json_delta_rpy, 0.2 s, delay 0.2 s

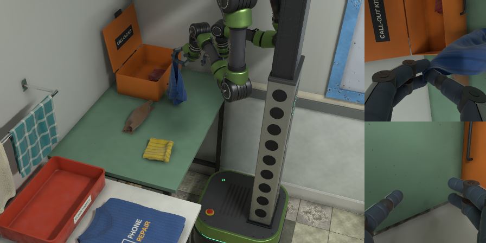R 302 -255 132, 47 0 -88, 88 0 47, 60, tips 0 -39 145, 12 38 147, -12 38 147. L 407 -15 286, 76 -26 -59, -56 21 -80, 0, tips 0 6 142, 12 -2 146, -12 -4 143. Base. Camera -290 1824 1401, 27 -75 -60, -94 -34 1

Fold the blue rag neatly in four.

{"right": {"grip": 0.47}, "left": {"position": {"x": 1.4, "y": -7.9, "z": 4.9}, "rotation": {"roll": -0.2, "pitch": -0.1, "yaw": 2.4}}}
